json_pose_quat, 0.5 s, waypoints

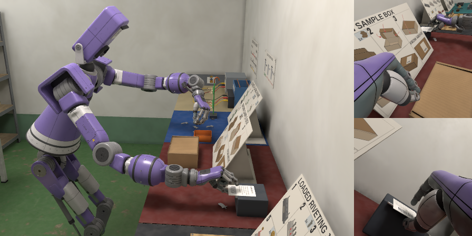R 739 -386 908, 77 0 -64, 64 0 77, 17, tips 15 24 125, 15 69 126, 6 44 75, -10 40 66. L 586 119 985, -29 -30 -91, -71 70 0, 0, tips 15 -41 125, 21 -51 126, 4 -50 125, -12 -51 122. Base. Camera 634 -1560 1586, -8 94 -33, 100 9 0
{"right": {"position": [0.739, -0.386, 0.908], "rotation": [0.299, 0.640, 0.641, 0.300], "gripper": 0.017, "thumb": [0.015, 0.024, 0.125], "index": [0.015, 0.069, 0.126], "middle": [0.006, 0.044, 0.075], "ring": [-0.010, 0.040, 0.066]}, "left": {"position": [0.586, 0.119, 0.985], "rotation": [0.199, 0.378, -0.901, 0.083], "gripper": 0.000, "thumb": [0.015, -0.041, 0.125], "index": [0.021, -0.051, 0.126], "middle": [0.004, -0.050, 0.125], "ring": [-0.012, -0.051, 0.122]}, "base": [0.000, 0.000, 0.000]}

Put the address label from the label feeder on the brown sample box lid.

{"right": {"position": [0.743, -0.387, 0.908], "rotation": [0.299, 0.641, 0.640, 0.299], "thumb": [0.015, 0.024, 0.124], "index": [0.015, 0.070, 0.125]}, "left": {"position": [0.585, 0.119, 0.985], "thumb": [0.016, -0.045, 0.123], "index": [0.021, -0.048, 0.125], "middle": [0.004, -0.049, 0.125]}}
